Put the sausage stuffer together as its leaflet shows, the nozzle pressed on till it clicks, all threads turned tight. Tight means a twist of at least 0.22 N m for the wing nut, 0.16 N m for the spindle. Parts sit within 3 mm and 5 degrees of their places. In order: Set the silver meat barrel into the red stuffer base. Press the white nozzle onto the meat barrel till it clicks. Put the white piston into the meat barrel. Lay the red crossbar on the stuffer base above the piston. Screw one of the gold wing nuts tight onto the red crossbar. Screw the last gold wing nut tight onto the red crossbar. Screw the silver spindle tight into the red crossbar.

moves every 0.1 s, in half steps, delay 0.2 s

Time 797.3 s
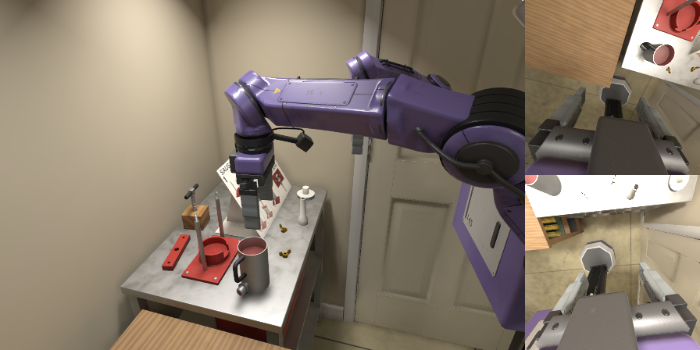C526 R565588472500600500524500597094e634560512 L495584383500600500524500597094e565533336

hold
B505500503
B518500511
B535501520
B547501527
R479506500 L481510499 B549501528
B542501524
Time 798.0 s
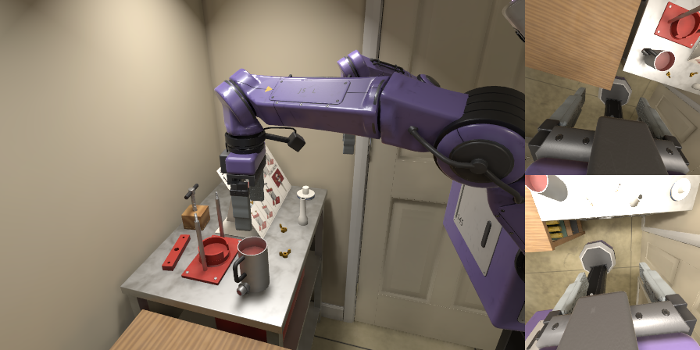C526 R555587471499600500520500598094e624560513 L488583380499600500520500598094e559533336

B528501517
B511500505
B500500492
R524494500 L522490500 B498500480
B499500469
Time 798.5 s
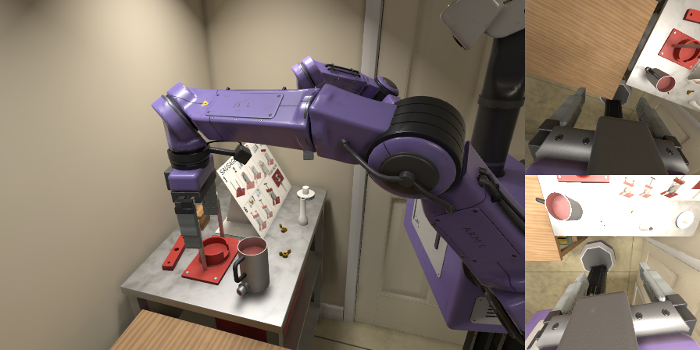C526 R531589469501600500514500599094e597560515 L469585373501600500514500599094e545533333

R494504505 L492506506 B500500459
B500500450
B501500441
L507496503 B500500433
R513496501 B500500426
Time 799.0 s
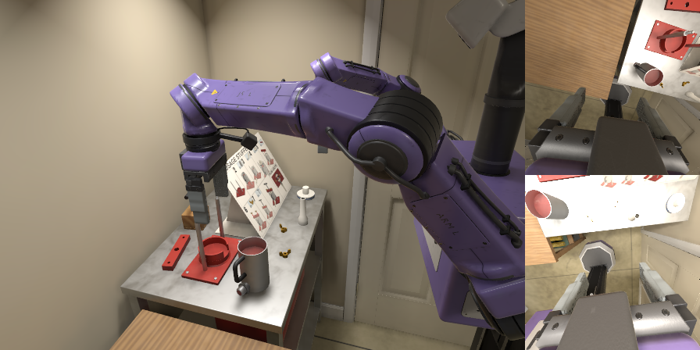C526 R544588480500600500527500596094e613560517 L470585393501600500527500596094e540533342

B500500421
L498500501 B500500418
B500500416
B500500416
B500500417
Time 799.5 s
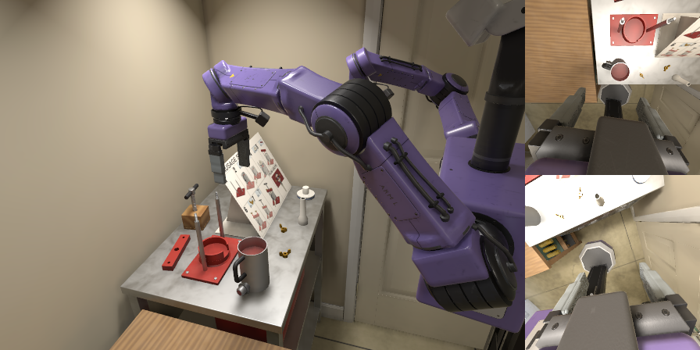C526 R574588496500600500552500585094e648560514 L479584433500600500552500585094e531534365

B500500419
B500500423
B500500429
B500500436
B500500444
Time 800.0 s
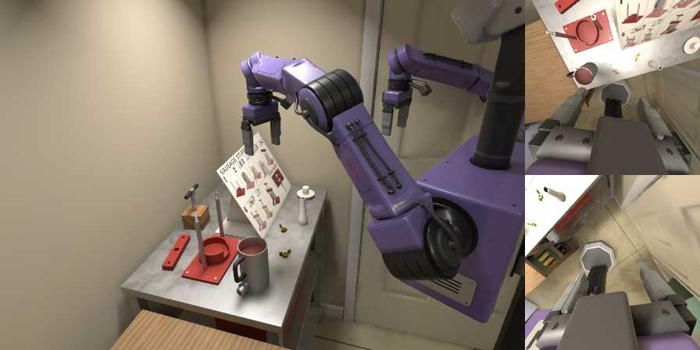C526 R607588504500600500574500567094e683560500 L499584471500600500575500567094e529534391

L499500497 B500500453
R498500499 B500500464
R496500499 L497500497 B500500475
B500500486
R494498499 L495500497
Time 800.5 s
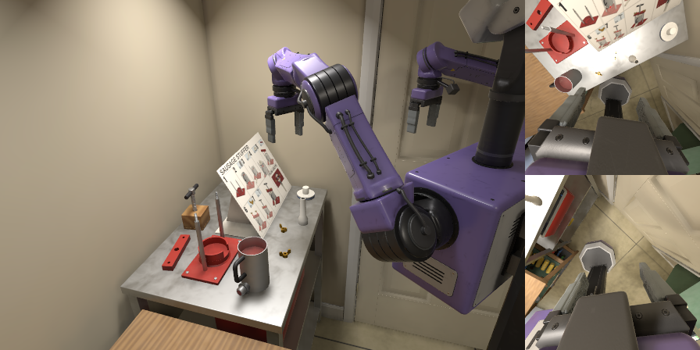C526 R628588504500600500585500553094e704560485 L515584490500600500585500553094e531534408

hold
hold
hold
hold
E501500
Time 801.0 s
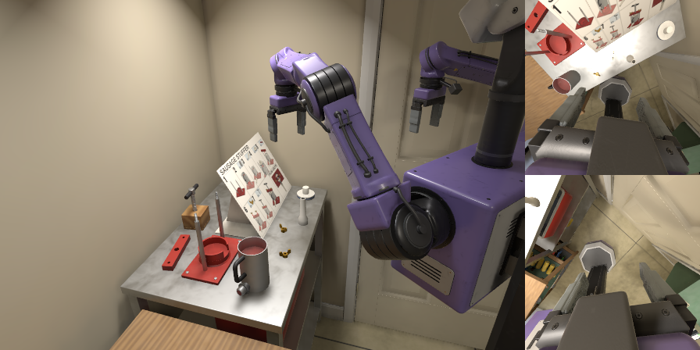C526 R629588504500600500586500552094e706560483 L516584492500600500586500551094e532533409

E514500
E541500
E575499
E608499
E632499
E644499
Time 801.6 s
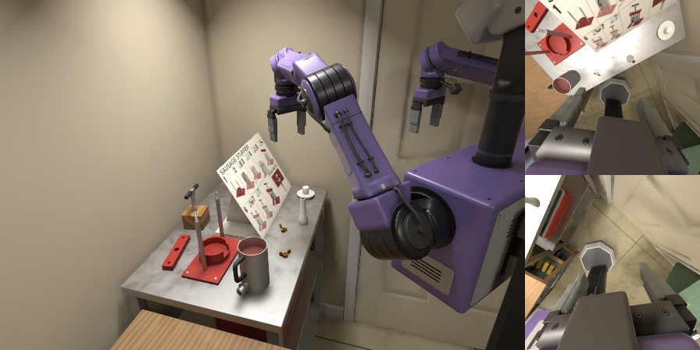C526 R629588504500600500586500552094e705560483 L516584492500600500586500551094e532533409

E640499
E623499
E593499
E556500
hold
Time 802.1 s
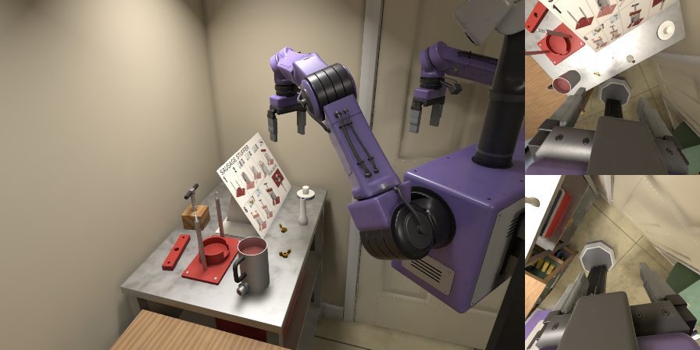C526 R629588504500600500586500552094e705560483 L516584492500600500586500551094e532533409

hold
hold
hold
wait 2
R498500475 L491512486500514500500
R497500446 L483528468500530500500
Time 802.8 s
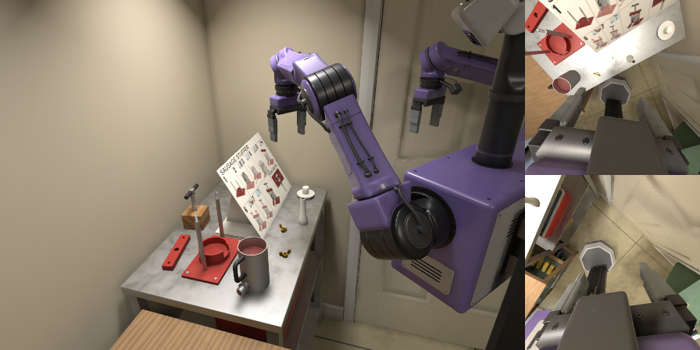C526 R629588504500600500586500552094e705560483 L516584492500600500586500551094e532533409

R492500406 L471548444500552500500
R490498381e508492487 L461562427500568500500
R489498379e504494492 L456570418500580500500
R491500398e501494496 L454574414500584500500
R496502436e499496498 L455576414500586500500
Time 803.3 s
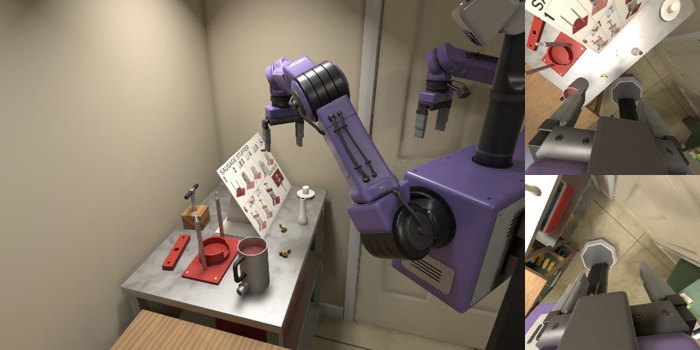C526 R628588490500600501586500552094e707558481 L511592483500600500597500525094e526531402

R498502469 L455578414500586500500
L455578414500586500500
L455578414500586500500e420550417
L455578414498586501500e424560418
L455578414498586501500e428570416
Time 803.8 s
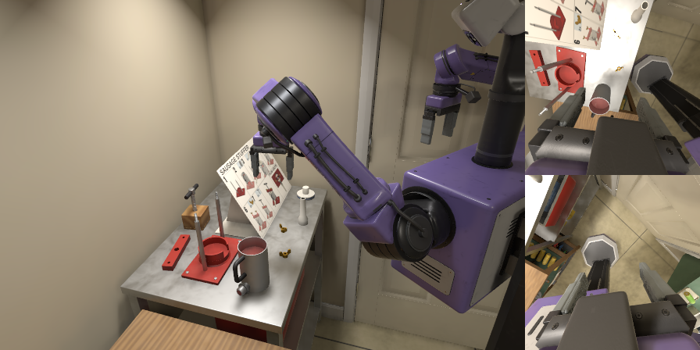C526 R627588479500600500586500552094e707558481 L502608465500600500594500465094e510535385

L452578413498584501500
L453578415500584500500
L455576414500584500500
L456574418500582500500
L463564428498572501500
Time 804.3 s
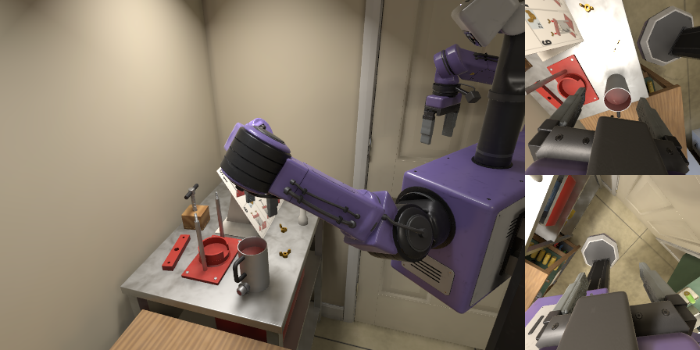C526 R627588479500600500586500552094e707558481 L492624448500600500557500418094e496549367

L470552442498556501500
L482532464498536501500
hold
hold
hold
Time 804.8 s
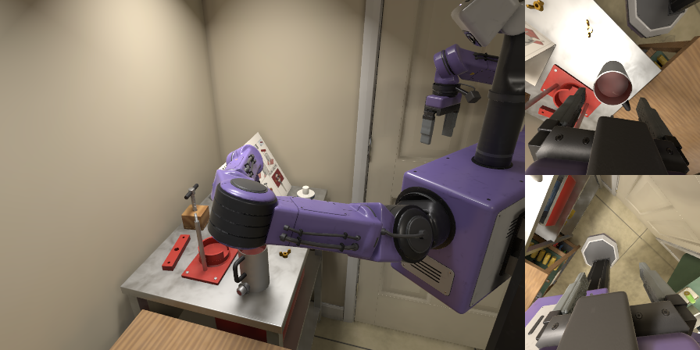C526 R627588479500600500586500552094e707558481 L485635435500600500517500401094e490564353

hold
hold
L500514500
L499530503
L501548502e491520505
L499556503503500501500e491522505
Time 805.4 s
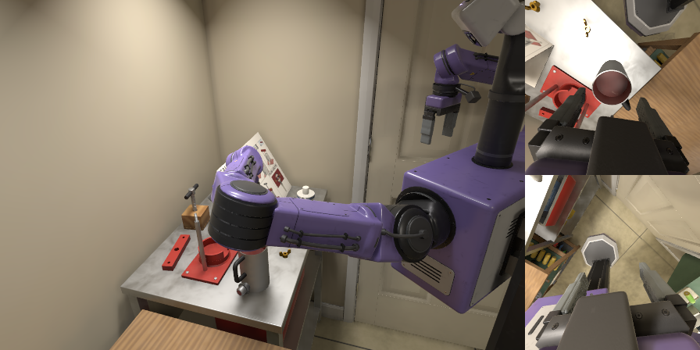C526 R627588479500600500586500552094e707558481 L485636435500600500516500401094e490565353

L500560500e491522505
L500556500e494514508
L500542500500500500500e495510510
L500526500
hold
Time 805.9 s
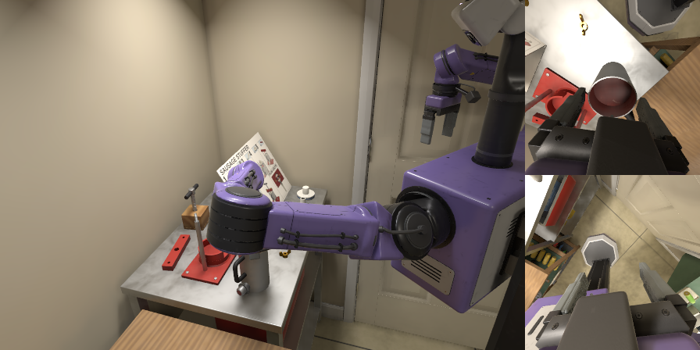C526 R627588479500600500586500552094e707558481 L485646435500600500516500401094e488568354

hold
hold
L500500500500500500460
L500500500500500500460
L500500500500500500460
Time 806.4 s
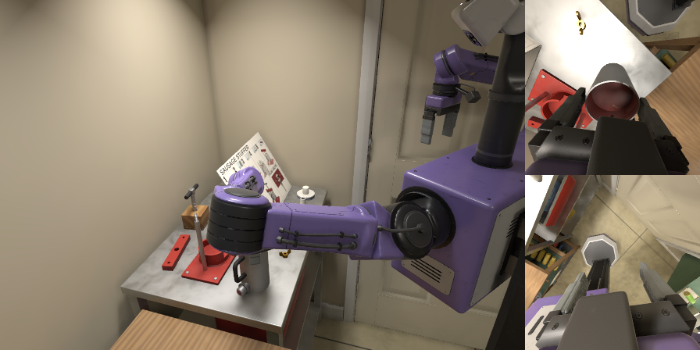C526 R627588479500600500586500552094e707558481 L485650435500600500516500401094e488569355

L500500500500500500490
L500500500500500500490
L500500500500500500490
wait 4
L500480500
L500458500
L497428503500494500500
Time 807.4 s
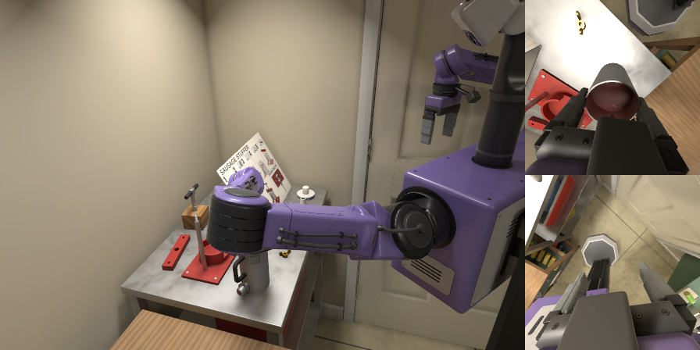C526 R627588479500600500586500552094e707558481 L485650435500600500516500401086e488569355

L492408509501484502500
L483396518501468502500
L473400526501454502500
L463406533501442502500
L458414537501436502500e516448537
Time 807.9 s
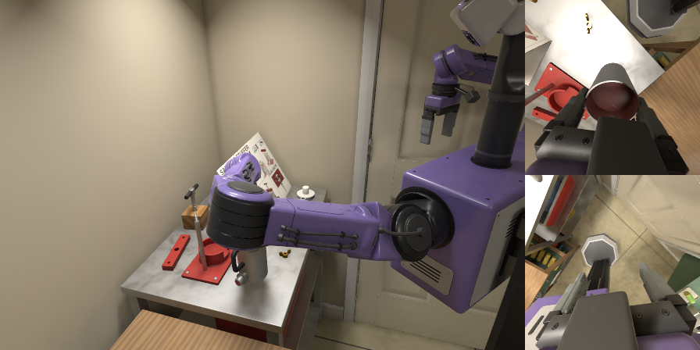C526 R626588479500600500586500552094e707558481 L484638436501600499523499403086e489565354

L456416538501432504500e518450540
L458418537501432502500e521452544
L460418537501432502500
L460420537501432502500
L458420537501432504500
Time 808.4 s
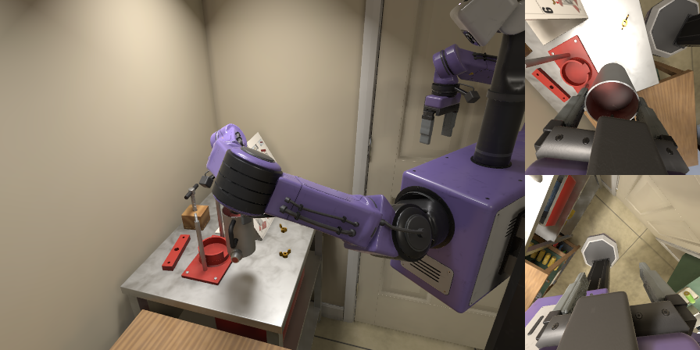C526 R626588479500600500586500552094e707558481 L475622443501600499563499422086e493554362

L457420535501432504500
L457420535501432502500
L457422535501432502500
L457436535501432502500
L460458537501432502500
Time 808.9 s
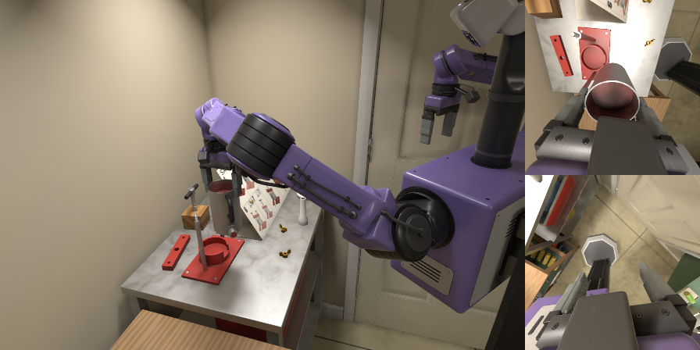C526 R626588479500600500586500552094e707558481 L466606450500600500592499461086e499545373

L461500534501436502500e504510558
L464542531501440502500
L466582526501448502500
L472606522500452500500
L475620519499458498500
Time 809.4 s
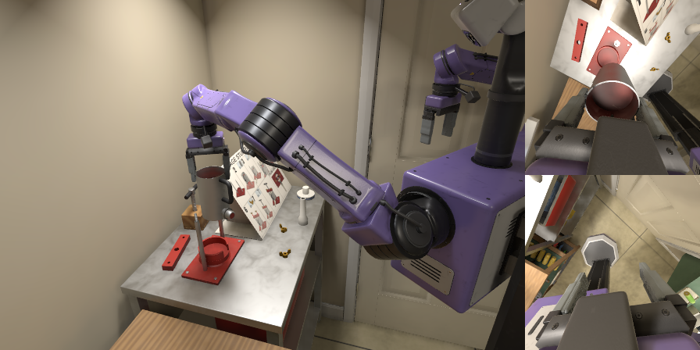C526 R627588479500600500586500552094e707558481 L457602458500600500600500508086e502544386

L478620518499460498500
L482606515498466501500
L486584509498474501500
L493550504498484501500
hold
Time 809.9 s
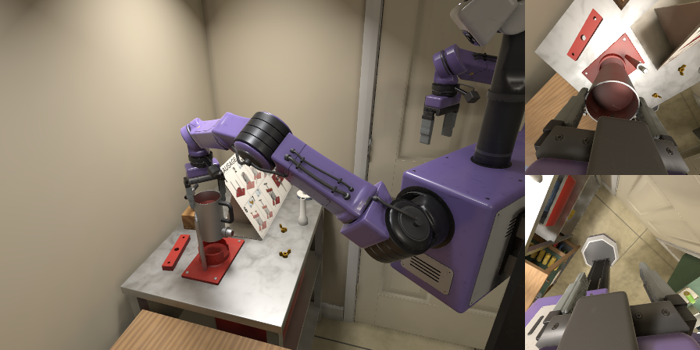C526 R626588479500600500586500552094e707558481 L451626463500600500592500538086e499552395

L501500497500498500500
hold
hold
hold
hold
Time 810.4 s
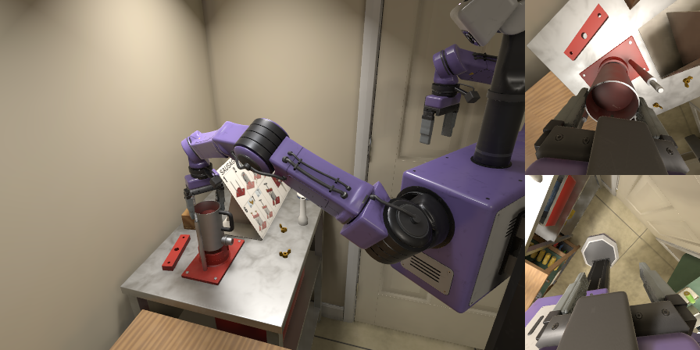C526 R626588479500600500586500552094e707558481 L450633464500600500589501545086e498556398

L504492499
L506490498
L506488498
hold
hold
L504492499
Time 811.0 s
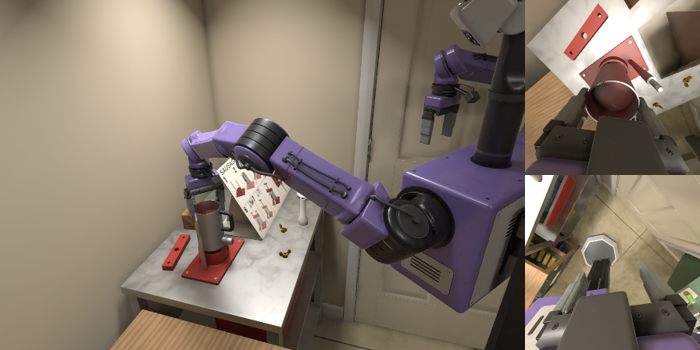C526 R626588479500600500586500552094e707558481 L450633464500600500590500545086e498555398

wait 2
L504494499
L504498499
L504502501
L504504501
L504504501
L504504499
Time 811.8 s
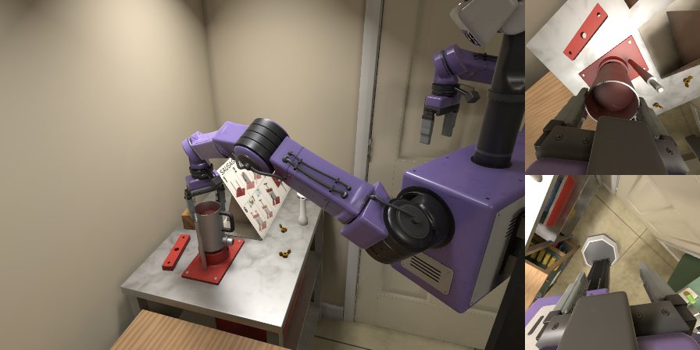C526 R626588479500600500586500552094e707558481 L451634464500600500590500545086e498555398

L503504497
L503504497
L502506499
L502506499
L502506499
